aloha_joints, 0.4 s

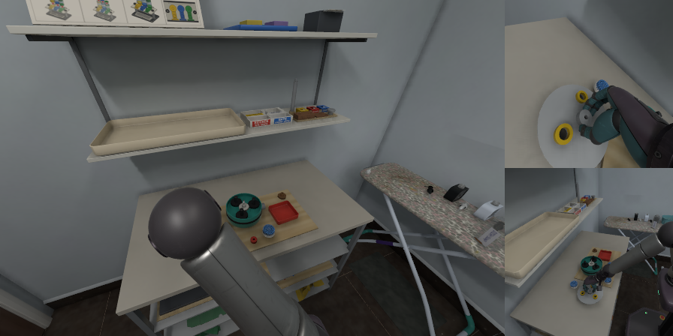R joints -43 39 -28 107 42 4 -17, 562 169 48, 0 0 -100, 100 3 0, 25, tips 16 26 124, 24 67 126, 6 65 125, -10 41 57, -21 41 52. Torso joints 697. Base. Camera 25 125 740, 77 -29 -57, -35 -94 0
[-0.750, 0.682, -0.482, 1.869, 0.735, 0.062, -0.291, 0.26, 0.016, 0.026, 0.124, 0.024, 0.067, 0.126, 0.006, 0.065, 0.125, -0.010, 0.041, 0.057, -0.021, 0.041, 0.052, 0.697, 0.000, 0.000, 0.000]

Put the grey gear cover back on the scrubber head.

[-0.691, 0.528, -0.645, 1.827, 0.676, 0.287, -0.382, 0.10, 0.016, 0.050, 0.116, 0.022, 0.053, 0.122, 0.006, 0.054, 0.121, -0.010, 0.043, 0.056, -0.021, 0.042, 0.051, 0.697, 0.000, 0.000, 0.000]
